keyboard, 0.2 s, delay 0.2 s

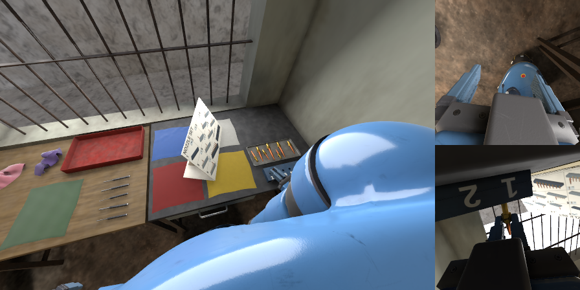R 315 746 358, -55 15 82, -83 -1 -55, 16. L -562 778 -165, 0 100 0, 35 0 94, 94. Base. Head -25 54. Camera 1661, 0 81 58, 100 0 0

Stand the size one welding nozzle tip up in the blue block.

R> f4 x16
